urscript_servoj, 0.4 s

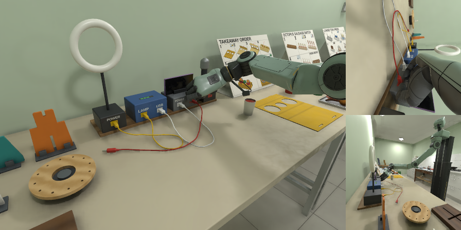R joints 15 39 50 57 -67 -135, 840 -29 49, 74 5 -68, -2 100 5, 12, tips 22 34 129, 23 78 131, 8 53 87, -13 49 77. Torso joints 650. Camera 228 492 378, 74 -50 -45, -57 -82 -1
servoj([0.2631, 0.6877, 0.8691, 0.9917, -1.1635, -2.3552])
rq_move(228)
set_thumb([0.022, 0.034, 0.129])
set_index([0.023, 0.078, 0.131])
set_middle([0.008, 0.053, 0.087])
set_ring([-0.013, 0.049, 0.077])
set_torso([0.650])

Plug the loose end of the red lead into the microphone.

servoj([0.1782, 0.5484, 1.2081, 0.8547, -1.1418, -1.8314])
set_thumb([0.022, 0.035, 0.129])
set_middle([0.008, 0.052, 0.089])
set_ring([-0.013, 0.048, 0.080])
